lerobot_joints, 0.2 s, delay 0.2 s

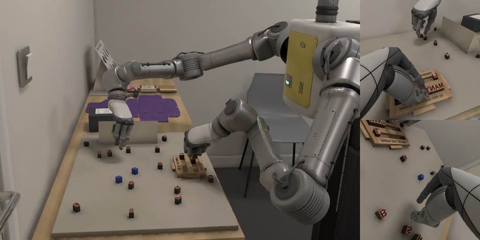R joints 59 37 -51 81 97 -70 -73, 693 -86 71, 21 9 -97, -38 92 0, 10, tips 15 32 135, 16 69 135, 7 47 80, -11 43 71. L joints 29 38 -69 138 3 -77 100, 446 0 70, -1 -51 -86, -100 1 0, 4, tips 16 -35 135, 17 -63 136, 7 -47 74, -11 -45 65. Torso joints 718. Base. Camera 646 1222 577, -11 -95 -31, -99 11 3
{"right_j1.pos": 59.2, "right_j2.pos": 37.0, "right_j3.pos": -51.4, "right_j4.pos": 81.4, "right_j5.pos": 96.8, "right_j6.pos": -70.0, "right_j7.pos": -72.6, "right_grip.pos": 10, "right_thumb_x.pos": 15.4, "right_thumb_y.pos": 31.9, "right_thumb_z.pos": 134.6, "right_index_x.pos": 16.4, "right_index_y.pos": 69.0, "right_index_z.pos": 135.4, "right_middle_x.pos": 6.7, "right_middle_y.pos": 47.1, "right_middle_z.pos": 80.1, "right_ring_x.pos": -11.1, "right_ring_y.pos": 43.3, "right_ring_z.pos": 70.9, "left_j1.pos": 28.9, "left_j2.pos": 38.1, "left_j3.pos": -68.9, "left_j4.pos": 138.0, "left_j5.pos": 2.8, "left_j6.pos": -77.4, "left_j7.pos": 100.2, "left_grip.pos": 4, "left_thumb_x.pos": 16.0, "left_thumb_y.pos": -35.0, "left_thumb_z.pos": 134.6, "left_index_x.pos": 17.2, "left_index_y.pos": -63.2, "left_index_z.pos": 136.0, "left_middle_x.pos": 6.7, "left_middle_y.pos": -47.4, "left_middle_z.pos": 74.4, "left_ring_x.pos": -10.5, "left_ring_y.pos": -44.9, "left_ring_z.pos": 65.3, "t1.pos": 717.8, "forward.pos": 0.0, "left.pos": 0.0, "turn_left.pos": 0.0}

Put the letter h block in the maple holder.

{"right_j1.pos": 58.4, "right_j2.pos": 35.6, "right_j3.pos": -51.1, "right_j4.pos": 76.2, "right_j5.pos": 86.6, "right_j6.pos": -58.7, "right_j7.pos": -61.8, "right_grip.pos": 9, "right_thumb_x.pos": 15.3, "right_thumb_y.pos": 32.1, "right_thumb_z.pos": 134.6, "right_index_x.pos": 16.2, "right_index_y.pos": 68.6, "right_index_z.pos": 135.3, "right_middle_x.pos": 6.8, "right_middle_y.pos": 46.8, "right_middle_z.pos": 79.9, "right_ring_x.pos": -11.0, "right_ring_y.pos": 43.4, "right_ring_z.pos": 70.8, "left_j1.pos": 28.8, "left_j2.pos": 38.1, "left_j3.pos": -68.8, "left_j4.pos": 137.8, "left_j5.pos": 2.8, "left_j6.pos": -77.0, "left_j7.pos": 100.2, "left_grip.pos": 0, "left_thumb_x.pos": 17.0, "left_thumb_y.pos": -40.2, "left_thumb_z.pos": 133.4, "left_index_x.pos": 18.0, "left_index_y.pos": -57.5, "left_index_z.pos": 134.4, "left_middle_x.pos": 6.7, "left_middle_y.pos": -47.3, "left_middle_z.pos": 74.1, "left_ring_x.pos": -10.5, "left_ring_y.pos": -44.4, "left_ring_z.pos": 65.7, "t1.pos": 717.8, "forward.pos": 0.0, "left.pos": 0.0, "turn_left.pos": 0.0}
